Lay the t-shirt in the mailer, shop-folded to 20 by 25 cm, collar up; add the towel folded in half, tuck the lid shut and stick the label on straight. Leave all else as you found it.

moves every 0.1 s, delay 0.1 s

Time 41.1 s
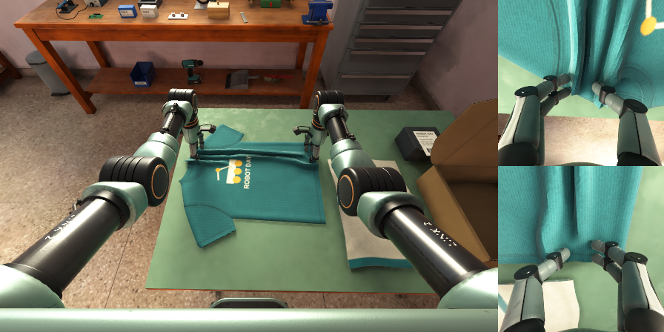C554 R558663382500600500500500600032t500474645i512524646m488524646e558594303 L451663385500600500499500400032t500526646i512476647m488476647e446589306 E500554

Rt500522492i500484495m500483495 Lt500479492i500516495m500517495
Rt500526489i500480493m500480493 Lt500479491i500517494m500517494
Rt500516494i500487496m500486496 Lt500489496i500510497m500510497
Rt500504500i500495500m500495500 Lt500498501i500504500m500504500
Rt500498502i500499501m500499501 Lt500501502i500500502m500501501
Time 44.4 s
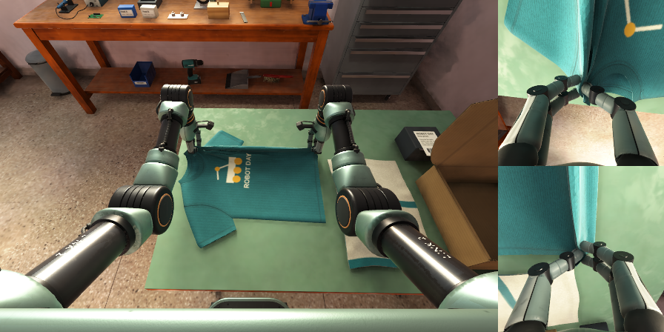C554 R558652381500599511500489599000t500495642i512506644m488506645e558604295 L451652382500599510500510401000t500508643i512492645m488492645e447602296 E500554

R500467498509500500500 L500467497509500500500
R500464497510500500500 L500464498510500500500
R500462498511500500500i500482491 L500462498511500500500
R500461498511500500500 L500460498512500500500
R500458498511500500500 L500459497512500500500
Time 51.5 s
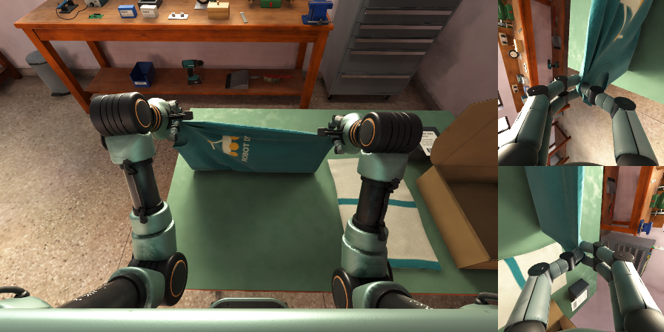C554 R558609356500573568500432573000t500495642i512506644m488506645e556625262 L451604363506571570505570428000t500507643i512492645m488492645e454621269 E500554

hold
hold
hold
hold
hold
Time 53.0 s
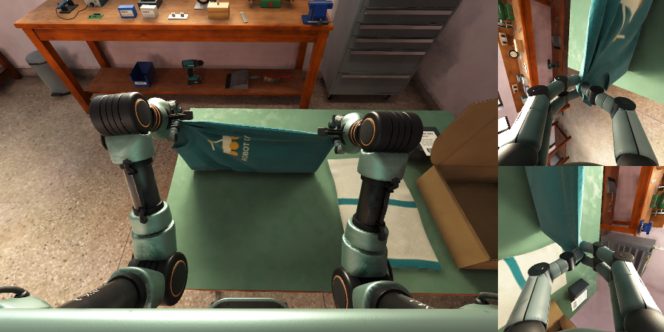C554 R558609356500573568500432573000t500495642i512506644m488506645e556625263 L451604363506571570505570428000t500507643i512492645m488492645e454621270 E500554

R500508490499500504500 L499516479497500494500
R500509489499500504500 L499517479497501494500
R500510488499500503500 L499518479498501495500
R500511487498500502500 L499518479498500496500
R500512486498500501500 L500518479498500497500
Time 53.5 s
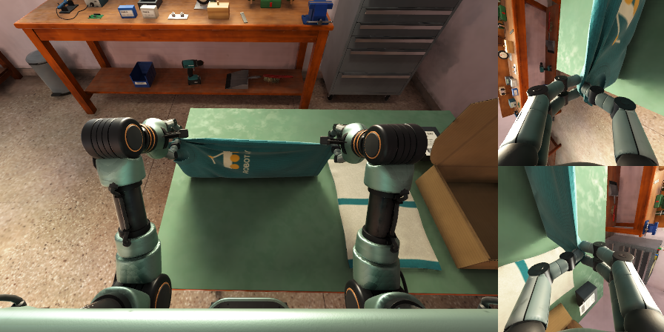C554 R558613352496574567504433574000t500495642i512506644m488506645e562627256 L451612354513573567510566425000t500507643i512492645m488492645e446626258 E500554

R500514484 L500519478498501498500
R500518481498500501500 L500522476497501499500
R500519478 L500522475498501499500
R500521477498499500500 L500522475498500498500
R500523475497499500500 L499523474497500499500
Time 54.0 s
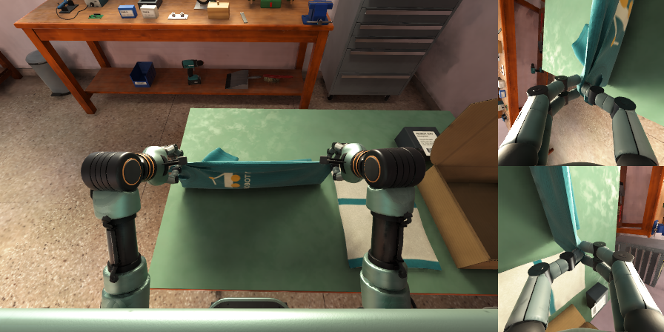C554 R558623342495576564506436577000t500495642i512506644m488506645e565629243 L451624341517576563512562423000t500507643i512492645m488492645e442629242 E500554

R500524473 L499524474497501499500
R500525473498500501500 L500524474498501499500
R500525473498500501500m500481490 L500523474498501499500
R500525472498500500500 L500523474
R500523473498500500500 L500522476499500499500
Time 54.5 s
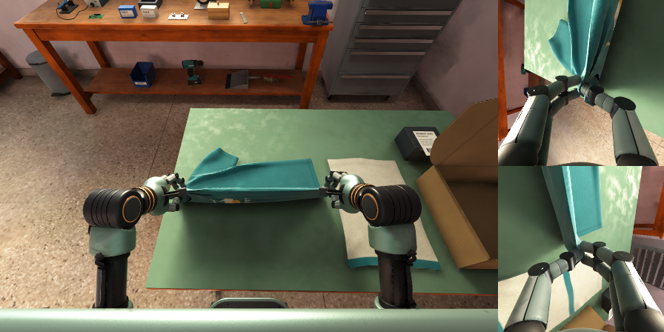C554 R558637328493579561506440579000t500495642i512506644m488506645e567628223 L451638327519578559513558420000t500507642i512492645m488493645e437628222 E500554

R500523474498500500500i500481490 L500521476498500499500
R500521476498500500500 L500519478
R500519477 L500517479
R500517479 L500516480
R500515481 L499514482499500500500
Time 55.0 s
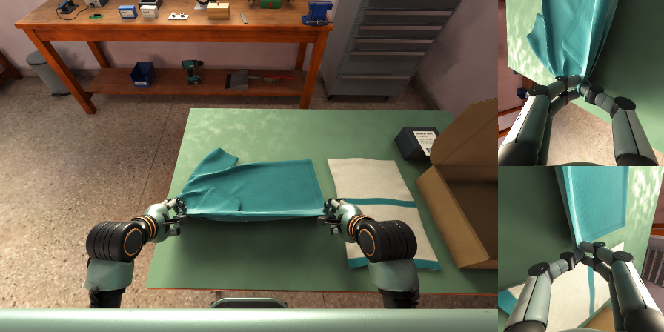C554 R558649315493581558506442581000t500495642i512506644m488506645e567622204 L451649315520579558513556418000t500507642i512492645m488493645e436622204 E500554

R500512483 L499512484
R500512484 L500511485
R500510485 L500510485
R500510486 L500510485
R500509487 L500509486
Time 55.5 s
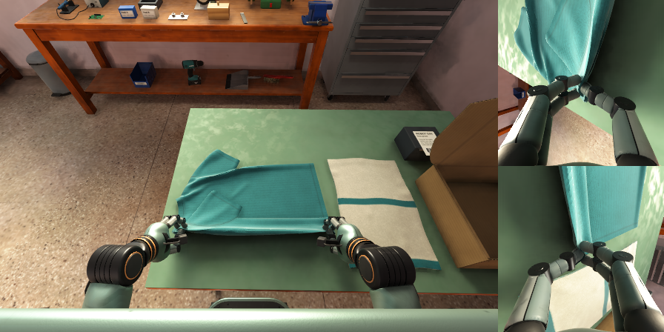C554 R558656306494581558506442581000t500495642i512506644m488506645e567616193 L450656306520580557513556418000t500507642i512492645m488493645e435617194 E500554

R500507488 L500507488
R500505491 L500505492
R500503495 L500503495
hold
hold
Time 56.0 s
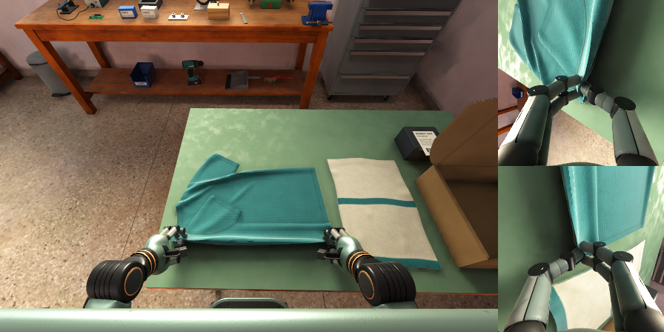C554 R558660300494581558506442581000t500495642i512506644m488506645e567612187 L450660301520580557513556418000t500507642i512492645m488493645e436613188 E500554

hold
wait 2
R500500501 L500500502
hold
R500500501
hold
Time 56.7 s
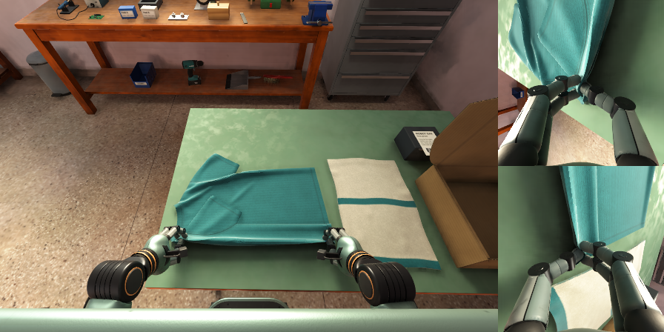C554 R558660300494581558506442581000t500495642i512506644m488506645e567612187 L451660301520580557513556418000t500507642i512492645m488493645e436613189 E500554

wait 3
Lt500479488i500518491m500518491
Rt500517490i500486493m500486493 Lt500484492i500514494m500514494
Rt500503499i500498499m500498499 Lt500487494i500511495m500511495
Rt500492503i500507502m500507502 Lt500491496i500508497m500508497
Rt500490503i500508502m500508502 L500499500t500499500i500501499m500500499
R500499500t500489503i500508502m500508502 Lt500507502i500495501m500495501
Rt500494502i500504501m500504501 Lt500508502i500494501m500494501
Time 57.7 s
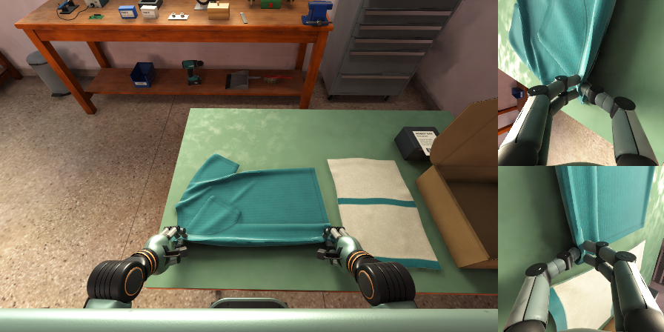C554 R558660301494581558506442581007t500488645i512512646m488512646e567612188 L451660301520580557513556418000t500508643i512491646m488491646e436613189 E500554

Lt500508502i500494501m500494501
Rt500498500i500503500m500503500 Lt500506501i500495501m500495501
Li500496500m500496500
Rm500502500 L500499500
Ri500501500
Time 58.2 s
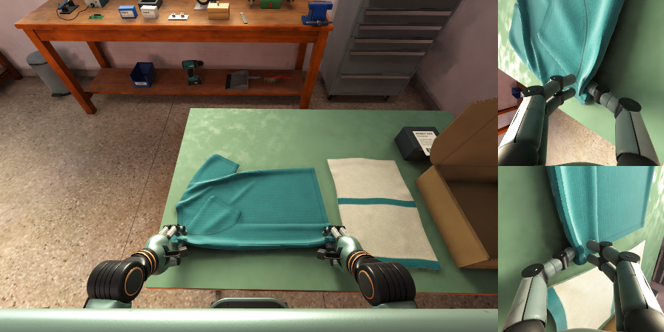C554 R558660301494581558506442581017t500483646i512516647m488516647e567612187 L451660301520580557513555418016t500518645i512484647m488484646e436613189 E500554

R500499500t500497500i500503500m500503500 Lt500503500i500497500m500497500
hold
R499499500 L500499500
hold
R500499501t500497500i500503500m500503500 Lt500503500i500497500m500497500
hold
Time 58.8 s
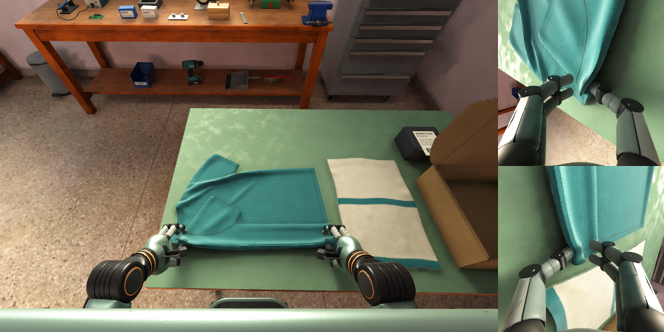C554 R558660300494581558506442581023t500480646i512519647m488519647e566612187 L451659301520580557513556418022t500521646i512481646m488481646e436613189 E500554

R500499500 L500499501t500502500
hold
R500499500t500497500i500503500m500503500 L499499500t500503500i500497500m500497500
R502499500499500500500 L497499499
R504498499498500500500 L494499498499501500500t500503500i500497500m500497500
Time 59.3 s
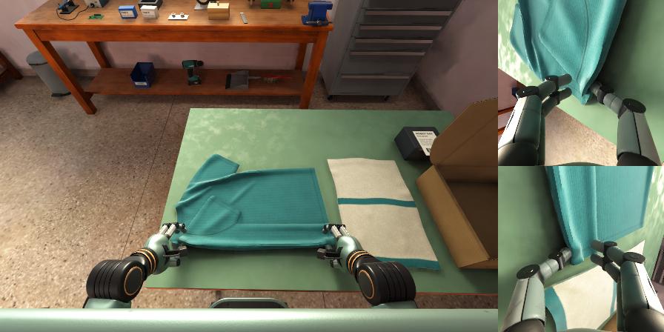C554 R558660301494581558506442581029t500477646i512522647m488522647e567612188 L450659301520580557513555418028t500523646i512478646m488478646e435613189 E500554

R508498498498500500500t500497500i500503500m500503500 L490498498498501501500t500503500i500497500m500497500
R512498497497499500500 L485498497497501501500t500503500i500496500m500496500
R515498497496499500500t500496500i500504500m500504500 L481498495496501501500t500503500i500496500m500496500
R517497497495500500500t500498500i500502500m500502500 L477498494495501501500t500503500
R517497496494500500500t500496500i500504500m500504500 L475499494495501501500t500504500i500496500m500496500
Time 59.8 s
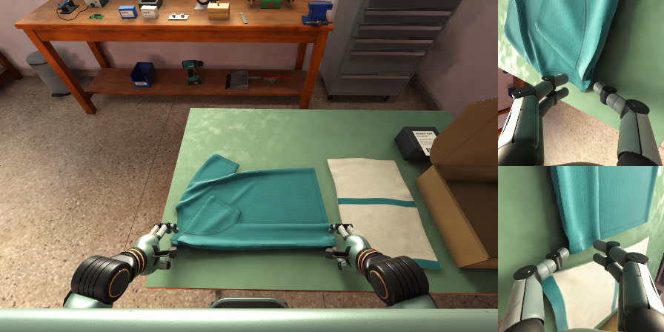C554 R562659299493583555505446584036t500473646i512526647m488526647e585609191 L445659300520582554511553416037t500528646i512474647m488474646e414609191 E500554

R517498496495500500500 L476499495495501502500t500503500
R513498498496500500500 L483499496i500498500m500498500
R506499499
L499499499499500500500
hold
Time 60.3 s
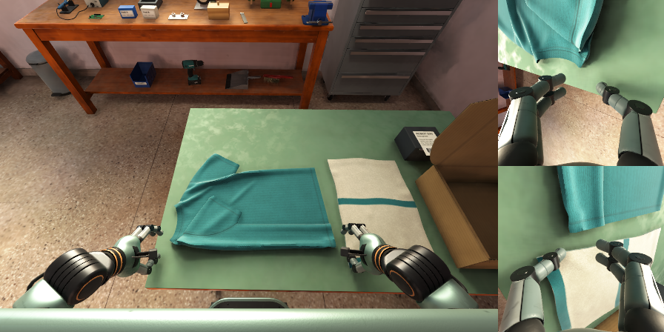C554 R570658297493588547505453588044t500469646i512530647m488530647e610599199 L434658297519586547509546412045t500532646i512470647m488470647e384594201 E500554

hold
hold
R501497500 L500497501
R501490500e503489501 L500490500e499490500
R500482500e499482500 L500482500e500482499
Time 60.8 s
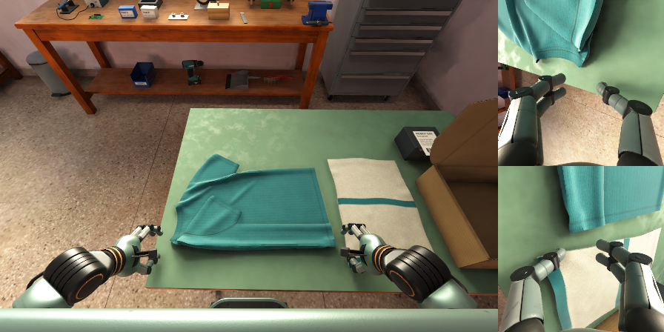C554 R570658297493588547505453588045t500469646i512530647m488530647e611598200 L434658297519587546509546411045t500532646i512470647m488470647e383594202 E500554

R500476500e501477501 L500476500e498476501
R500475500e504476502 L500475500e496475502
R500478500e501478500 L500478500e499478500
R500485500e495484497 L500485500e506485495
R500494499e495493497 L500493499e506494496
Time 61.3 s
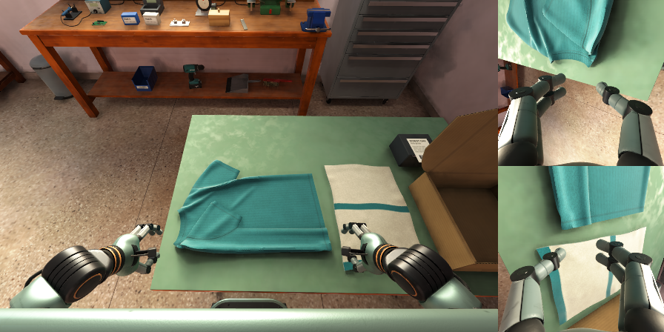C554 R570657298493588547505453588045t500469646i512530647m488530647e611598200 L434657297519587546509546411045t500532646i512470647m488470647e382593203 E500554

L500498499
hold
hold
hold
B500496500
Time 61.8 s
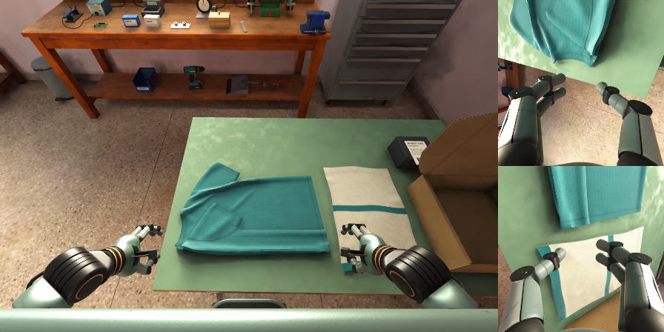C554 R570658297493588547505453588045t500469646i512530647m488530647e610599199 L434658297519587547509546411045t500532646i512470647m488470647e383594202 E500554

R500499500 B499485500
B498474499
B497471499
B498480500
hold
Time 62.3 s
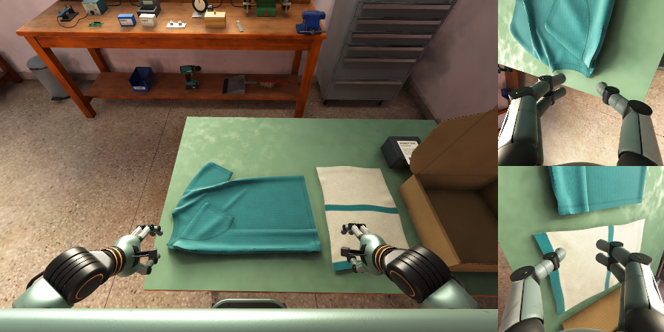C554 R571658297493588547505453588045t500469646i512530647m488530647e613599199 L435658297519587546509546411045t500532646i512470647m488470647e387594202 E500554

hold
hold
hold
hold
hold
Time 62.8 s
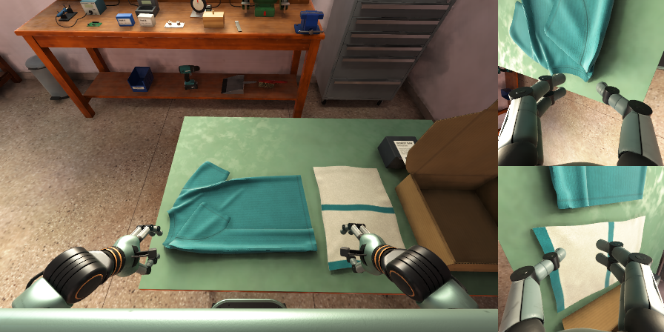C554 R571657297493588547505453588045t500469646i512530647m488530647e612599199 L435658297519587546509545411045t500532646i512470647m488470647e385594202 E500554

hold
hold
hold
R495500516498500499500 L501503502496501502500t500499500i500501500m500501500
R492501531495500498500 L505505503493501504500
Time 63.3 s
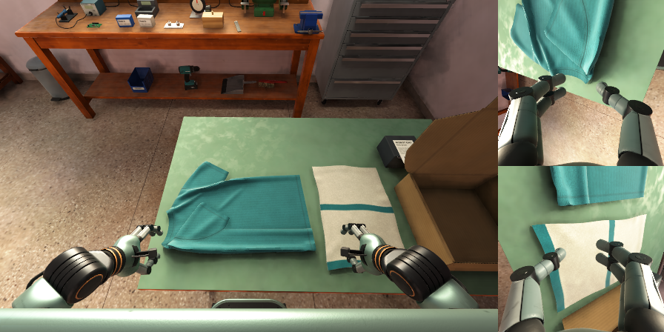C554 R570658297493588547505453588045t500469646i512530647m488530647e610599199 L434658297519587546509546411045t500532646i512470647m488470647e383594202 E500554

R488501538494500499500 L508506504491501504500t500495499i500503499m500503499
R487501539494499499500 L507506505490502504500t500498500i500502500m500502500
R487501538494499498500 L507506505490502504500t500494499i500504500m500504500
R488501537494500498500 L506506504491501504500t500499500i500502500m500502500
R488500537494500498500 L507506503491501504500t500496499i500503499m500503499
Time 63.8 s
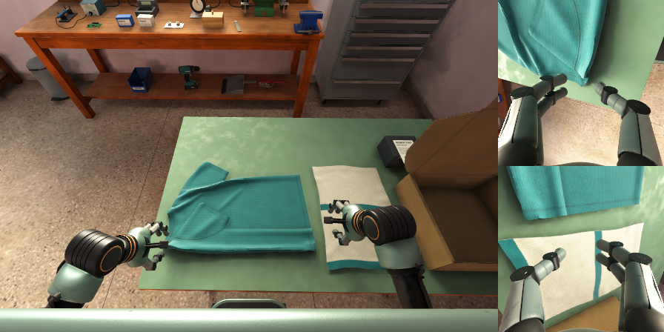C554 R564659316495592538503462592045t500468646i512530647m488530647e578625218 L437662298513594532503532405039t500528645i512472646m488472646e408615204 E500554

R489500536494500498500 L507506503491501504500t500501500i500500501m500500501
R489501535494500498500 L507506504491501504500t500497500i500502500m500502500
R488501536494500498500 L506506503491501504500t500500501i500501501m500501501
R488500536495500499500 L506506503491501504500t500496499i500503499m500503499
R488499536495500499500 L506506503491500504500t500500501i500501500m500501500
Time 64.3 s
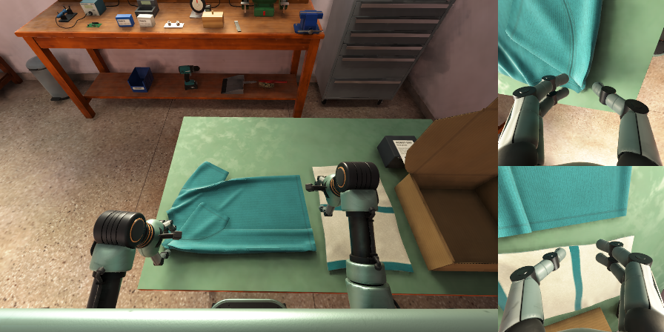C554 R558660336498596526502474596045t500468646i512530647m488530647e558629246 L440665300507599515500515401033t500525645i512475647m488475646e431626214 E500554

R488500536494500498500 L507506503491500504500i500501500m500501500
R489500532495500498500 L507505503491500504500t500501501
R493499520 L504503501494500503500
R498499506500500500500
L500499498
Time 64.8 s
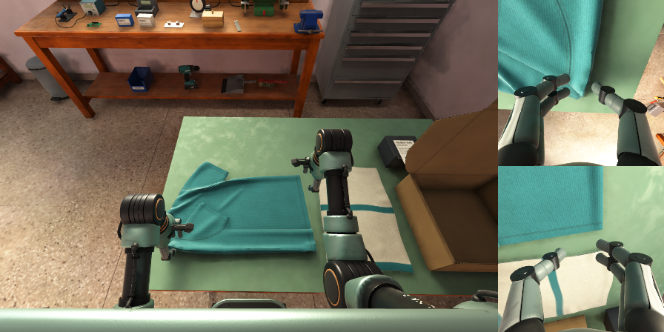C554 R552660353500598517501483598045t500468646i512530647m488530647e552624266 L443669301500600499499499400032t500525646i512476647m488476646e445628224 E500554

hold
hold
hold
R501500500
R501500499
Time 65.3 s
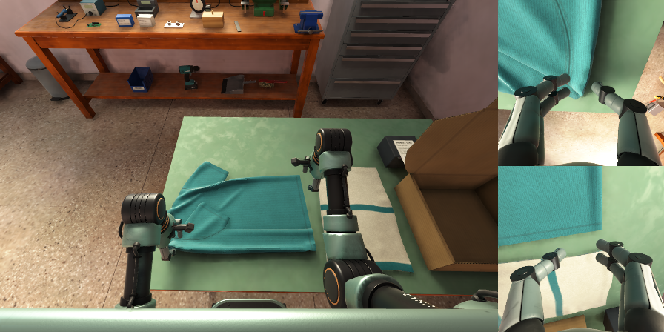C554 R552660353500598518501482598045t500468646i512530647m488530647e552624266 L443669301500600499499499400032t500525646i512476647m488476646e446628224 E500554

hold
hold
hold
hold
L499502499
L498505499
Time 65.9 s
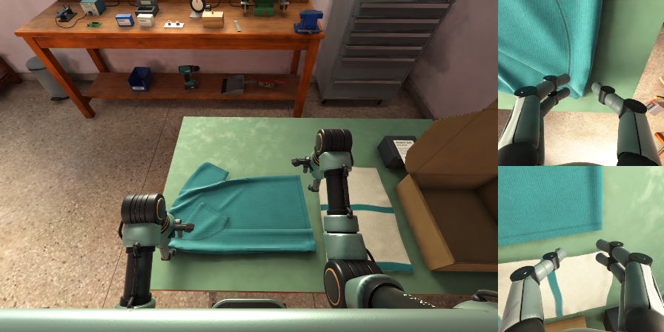C554 R552661353500598518501482598045t500468646i512530647m488530647e552624266 L443669301500600499499499400032t500525646i512476647m488476646e446628224 E500554

L498506499
L498506499
L497506499
L497506498
L498506499
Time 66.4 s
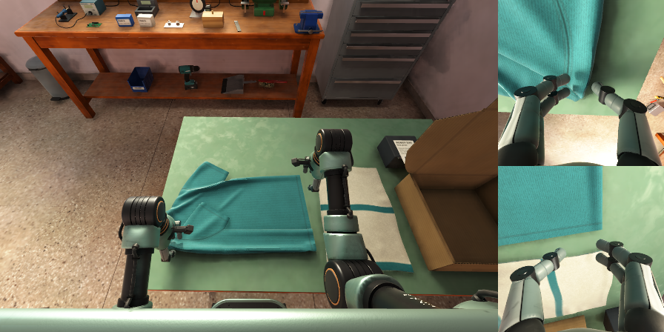C554 R552661353500598518501482598045t500468646i512530647m488530647e552624266 L442672301500600499499499400032t500525646i512476647m488476646e443628223 E500554

L498505499
hold
hold
L500500499
Lt500497499i500502500m500501500
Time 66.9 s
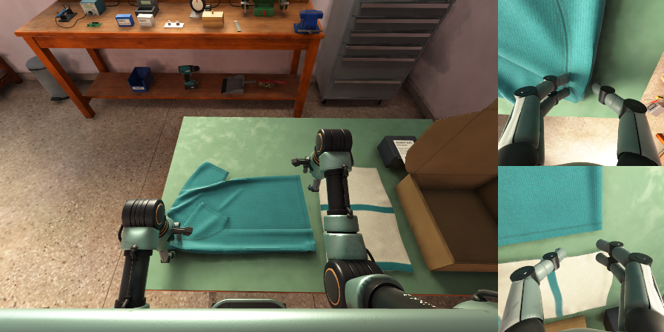C554 R552661353500598518501482598045t500468646i512530647m488530647e552624266 L441674301500600499499499400032t500525646i512476647m488476646e442628223 E500554

Lt500492498i500505499m500505499
L500499498t500496499i500502500m500502500
Lt500492498i500506499m500506499
Lt500501500i500501500m500500501
Lt500495499i500505499m500505499
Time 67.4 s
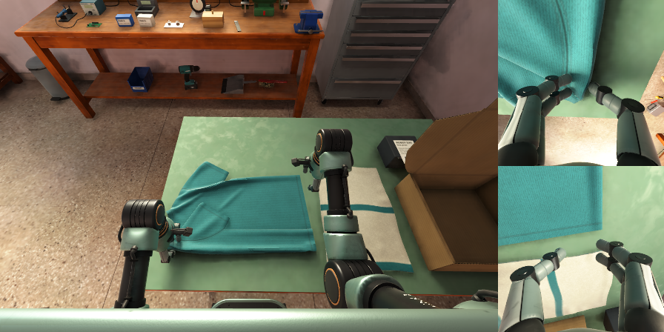C554 R552661353500598518501482598045t500468646i512530647m488530647e552624266 L441675301500600499499499400023t500519644i512479646m488479646e442628222 E500554

L500499498t500501502i500502501m500502501
Lt500495499i500505499m500505499
Lt500485494i500512496m500512496
Lt500480491i500516494m500516494
Lt500483492i500514494m500515494
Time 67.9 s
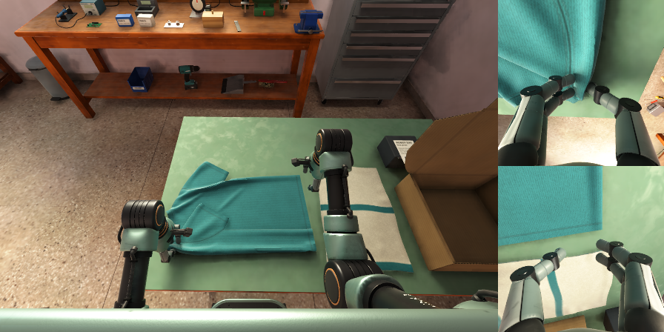C554 R552661353500598518501482598045t500468646i512530647m488530647e552624266 L441675300500600499499499400015t500516644i512484646m488483646e442628222 E500554

L500499498t500491496i500509497m500509497
Lt500489495i500510496m500510496
hold
Lt500485493i500513495m500513495
L500499498t500482490i500516493m500516493
Lt500481489i500517492m500517492
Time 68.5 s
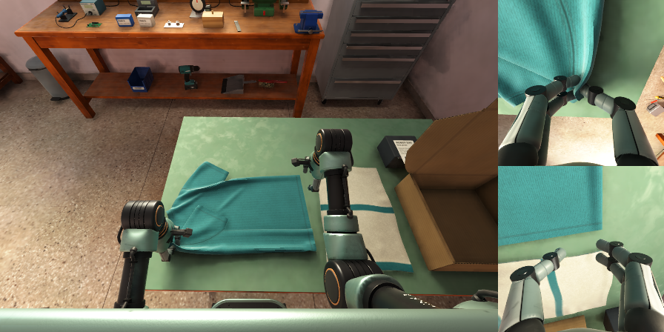C554 R552661353500598518501482598045t500468646i512530647m488530647e552624266 L441675300500600499499499400000t500505641i512491644m488491644e442628222 E500554

L500500498t500481488i500518491m500518491
Lt500480488
hold
L500499499
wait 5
L501499498
hold
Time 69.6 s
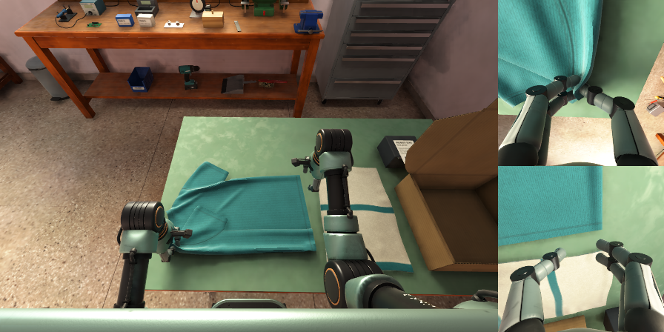C554 R552661353500598518501482598045t500468646i512530647m488530647e552624266 L441675299500600499499499400000t500505641i512492644m488492644e442628221 E500554

hold
L500499499
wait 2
L500499497
L500498494
L500498493
L500498493
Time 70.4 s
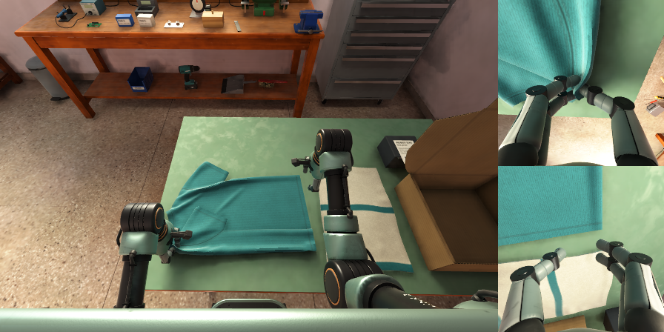C554 R552661353500598518501482598045t500468646i512530647m488530647e552624266 L441674298500600499499499400000t500505641i512492644m488492644e442628220 E500554

L500498493
L500498493
L500499493
L500499493
L500498493i500519491
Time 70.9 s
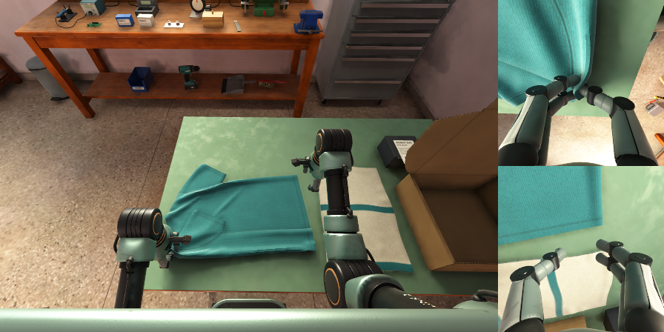C554 R552661353500598518501482598045t500468646i512530647m488530647e552624266 L441674295500600499499499400000t500505641i512491644m488492644e442627216 E500554

L500498494
L500499496
hold
L500499499m500518491
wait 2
L500499498t500486493i500513495m500513495
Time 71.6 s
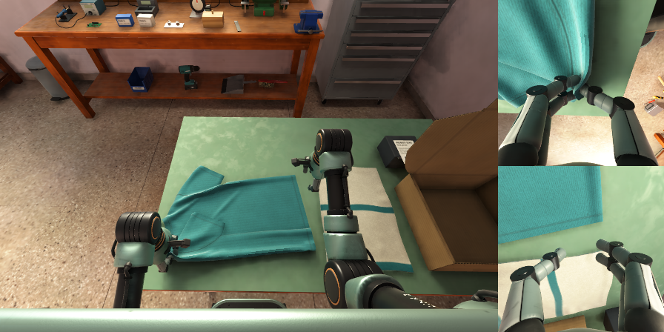C554 R552661353500598518501482598045t500468646i512530647m488530647e552624266 L441673293500600499499499400000t500505641i512492644m488492644e442626214 E500554

L500499497t500502501i500501500m500501500
Lt500512504i500493502m500493502
L500500498t500513504i500492502m500492502
L500500498t500517504i500487502m500487502
L500499498t500509501i500492501m500492501
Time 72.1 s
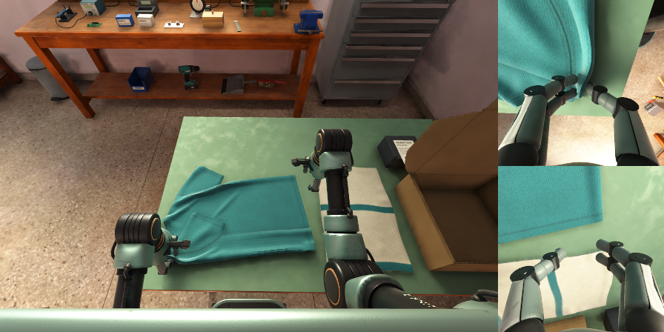C554 R552661353500598518501482598045t500468646i512530647m488530647e552624266 L441673292500600499499499400012t500515645i512486646m488486646e442626214 E500554

Lt500504500
hold
hold
Lt500502500i500498500m500498500
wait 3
Lt500501500i500499500m500499500
hold
hold
L498497500
L496494500
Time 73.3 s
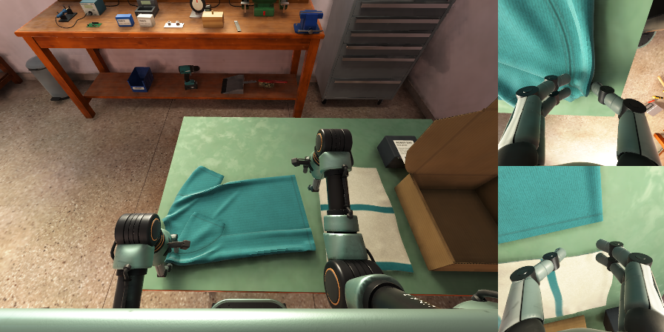C554 R552661353500598518501482598045t500468646i512530647m488530647e552624266 L441673292500600499499499400030t500524646i512477647m488477647e442626213 E500554

L493491502
L491488503
L489486504
L489486503
L493490502
